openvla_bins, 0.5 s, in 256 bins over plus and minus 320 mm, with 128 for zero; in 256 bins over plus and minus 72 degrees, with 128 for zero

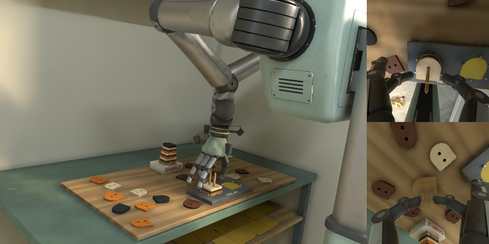R 125 144 1334, -9 98 18, 8 19 -98, 19, tips 0 -20 128, 23 88 141, 0 16 130, -23 88 141. L 92 188 1103, -14 98 14, 70 0 71, 52, tips 0 35 134, 23 -84 143, 0 -34 136, -23 -83 142. Base. Camera 444, 10 -98 -18

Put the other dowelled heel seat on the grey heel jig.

130 122 122 128 123 127 11 128 125 129 128 128 128 128 132 130 128 128 128 118 108 121 134 92 123 113 128 129 128 128 124 125 128 128 128 128 124 125 128 128 128
